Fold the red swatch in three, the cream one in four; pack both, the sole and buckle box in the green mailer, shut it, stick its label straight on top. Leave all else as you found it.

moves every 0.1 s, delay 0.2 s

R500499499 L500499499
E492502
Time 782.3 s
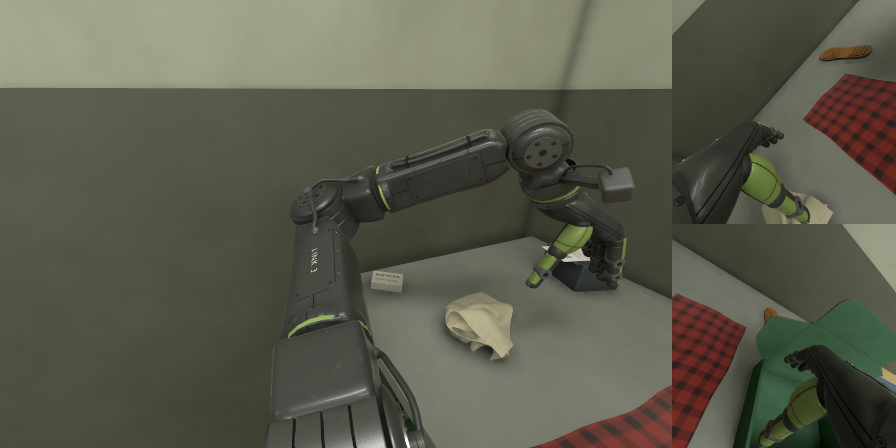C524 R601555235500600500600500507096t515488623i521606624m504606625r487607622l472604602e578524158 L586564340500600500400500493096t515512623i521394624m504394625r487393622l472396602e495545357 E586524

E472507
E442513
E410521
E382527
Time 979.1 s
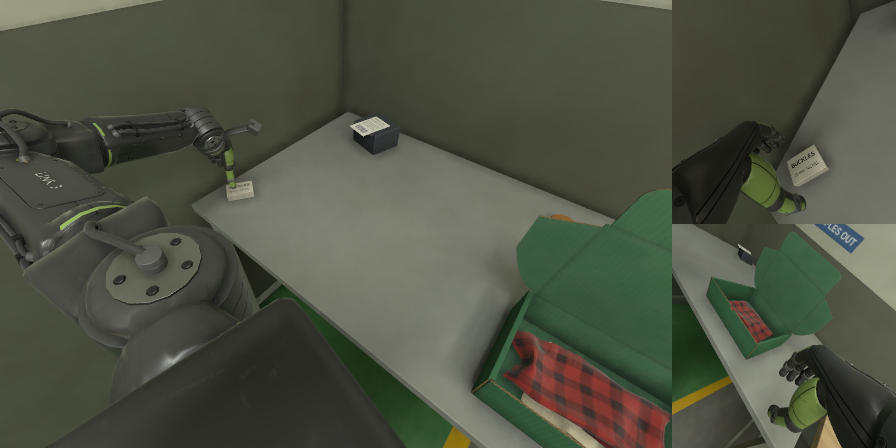C548 R628605194504598517520482596044t515517624i521577625m504577625r487577621l472579610e568549115 L429626408500600501529501404080t515501625i521406625m504406625r488406622l473404607e404552319 E552548

L503499500
L503499500
hold
hold
L501504502
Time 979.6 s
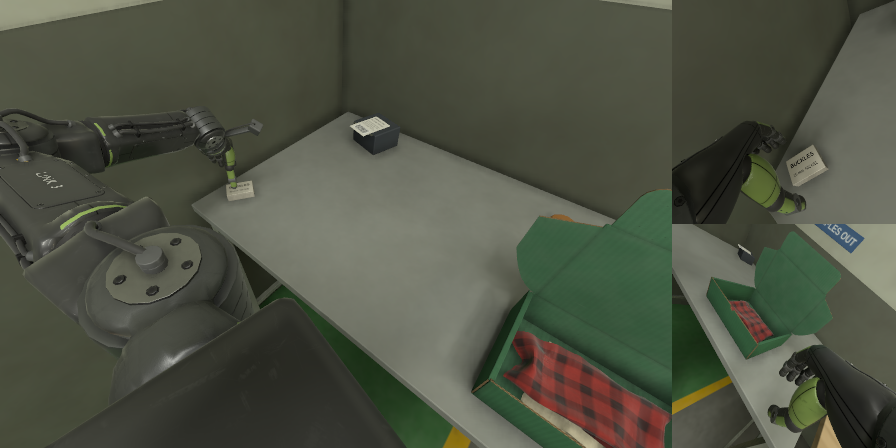C548 R628605194504598517520482596044t515517624i521577625m504577625r487577621l472579610e568549115 L430626408500600501529501404080t515501625i521406625m504406625r488406622l473404607e405552319 E552548

L501509504
L500516507500501500500
L499522510
L500524510
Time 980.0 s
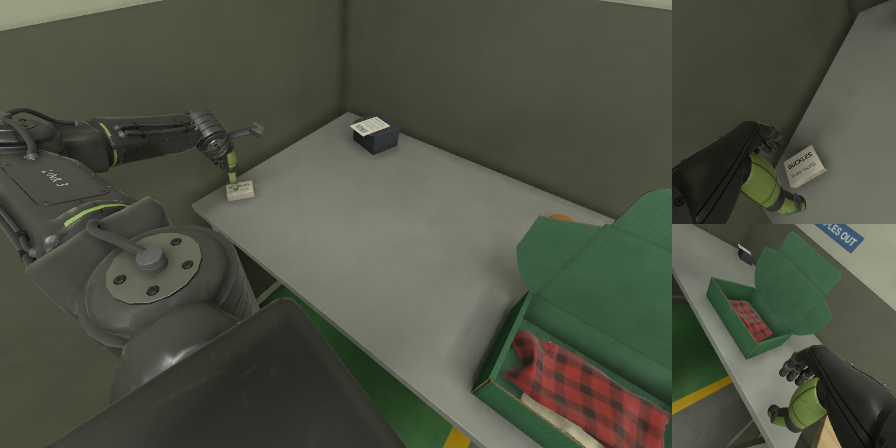C548 R628605194504598517520482596044t515517624i521577625m504577625r487577621l472579610e568549115 L430630409500600501528501404080t515501625i521406625m504406625r488406622l473404607e406553321 E552548

L500523508
L500520504
L501516501
L501510500
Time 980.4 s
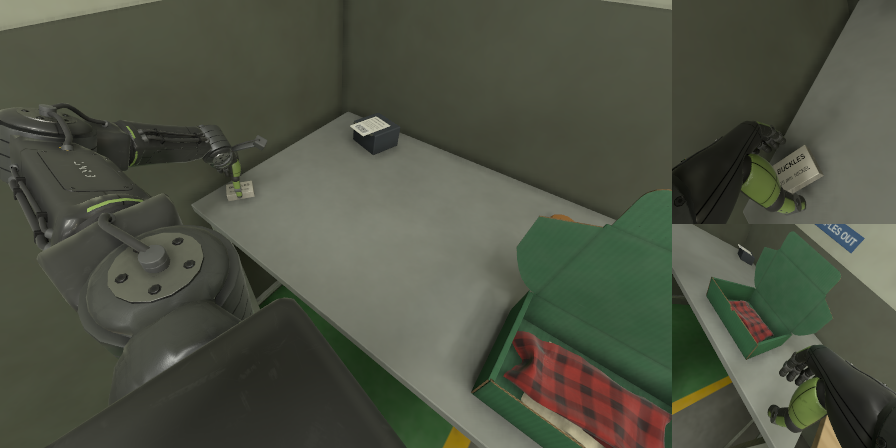C548 R628605194504598517520482596044t515517624i521577625m504577625r487577621l472579610e568549114 L429641412500600500528500404080t515501625i521406625m504406625r488406622l473404607e411553327 E552548

L501506500
L500502500
hold
hold
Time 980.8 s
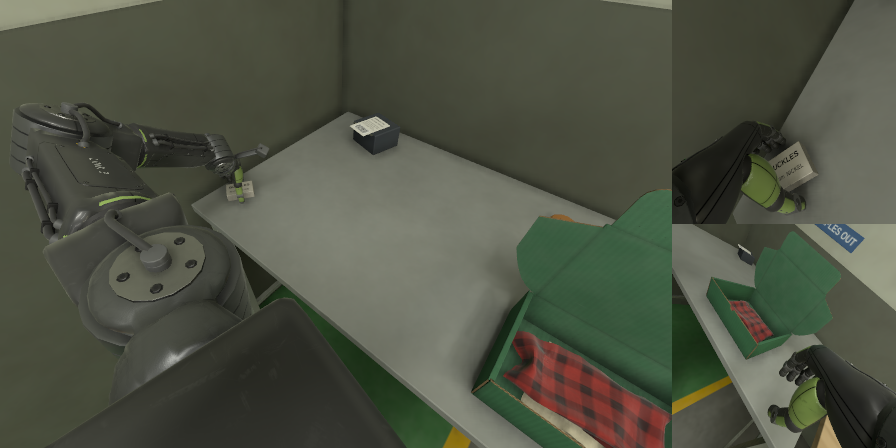C548 R628605194504598517520482596044t515517624i521577625m504577625r487577621l472579610e568549115 L429645413500600501528501404080t515501625i521406625m504406625r488406622l473404607e413554329 E552548

Lt500496500i500505500m500505500r500504500l500504502
hold
Lt500496500i500505500m500505500
Lt500496500i500505500m500505500r499504500l500505501
Lt500496500i500505500m500505500l500507501
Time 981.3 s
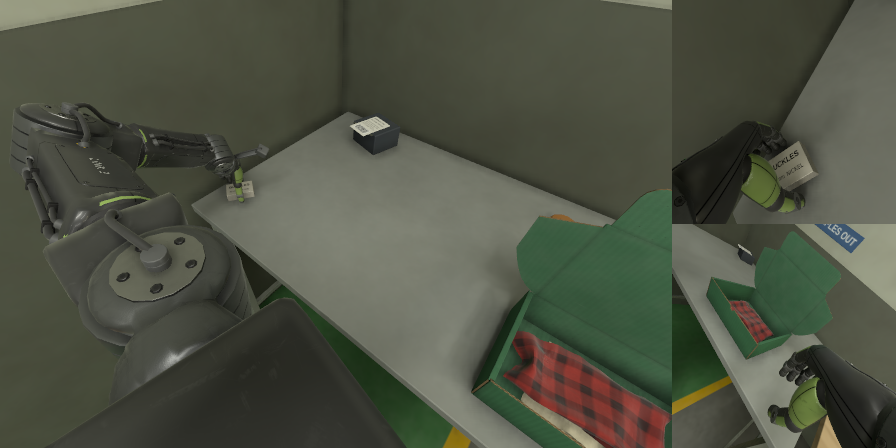C548 R628605194504598517520482596044t515517624i521577625m504577625r487577621l472579610e568549115 L429644413500600501528501404071t515497625i521411625m504410625r488409622l473408608e413554329 E552548

Lt500496500i500505500m500505500r500504500l500506501
Lt500496500i500505500m500505500r500504500l500505500
Lt500496500i500505500m500505500r500504500l500504500
Lt500496500i500505500m500505500r500505500l500504500
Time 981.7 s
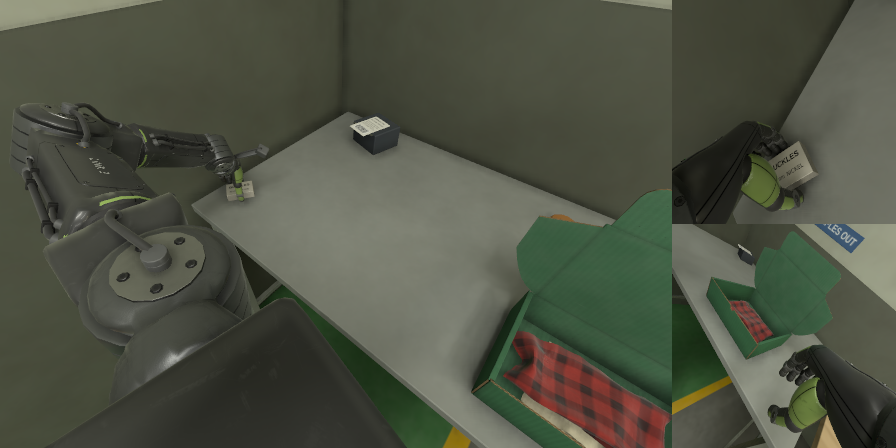C548 R628605194504598517520482596044t515517624i521577625m504577625r487577621l472579610e568549115 L429644413500600501528501404061t515493625i521417625m504417625r487414622l473416609e413554329 E552548

Lt500496500i500505500m500505500r500505500l500504500
Lt500496500i500505500m500505500r500505500l500504500
Lt500496500i500505500m500505500r500505500l500504500
Lt500495500i500505500m500505500r500505500l500504500
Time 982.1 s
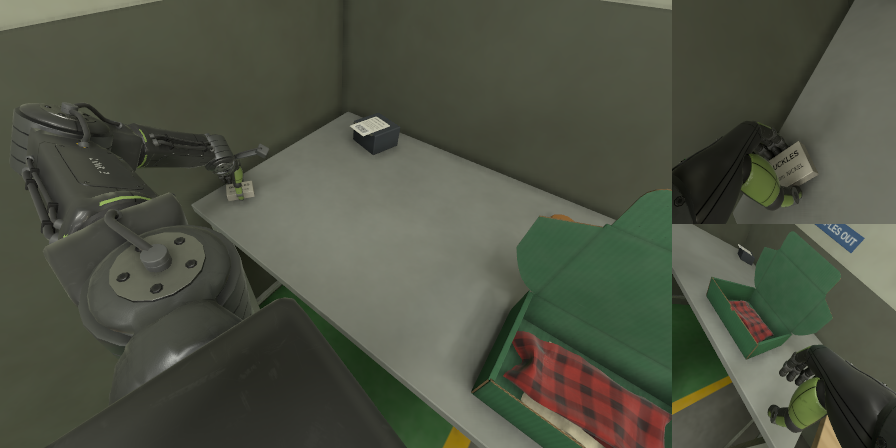C548 R628605194504598517520482596044t515517624i521577625m504577625r487577621l472579610e568549115 L429644413500600501528501404049t515488625i521424625m504424625r487421622l473422609e413554329 E552548

Lt500499500i500501500m499500500r500508500l500505500
Lt501491499i500504499m500501499
Lt501482498i500507499m500503499
Lt501476496i500511498m500505499r500504499
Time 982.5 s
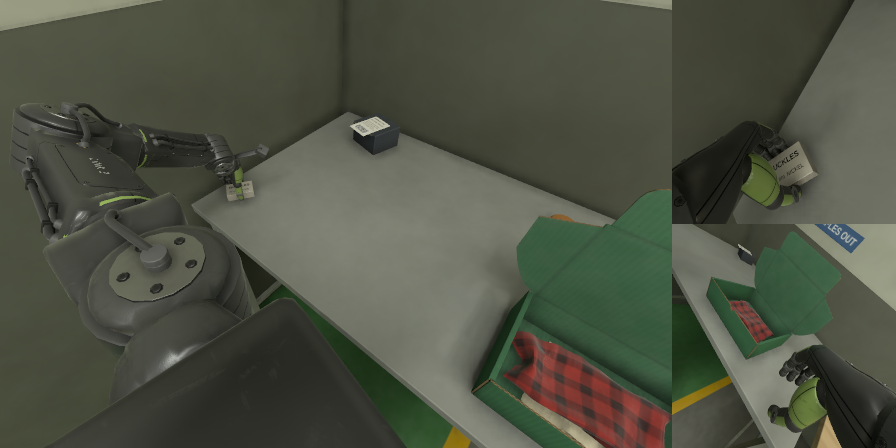C548 R628605194504598517520482596044t515517624i521577625m504577625r487577621l472579610e568549115 L429644413500600501528501404047t515488625i521426625m504425625r487426622l472427609e413554329 E552548

Lt500478496
Lt500477495i500514497m500507498l500503500
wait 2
L501493500m500507499r501504499
L501485500
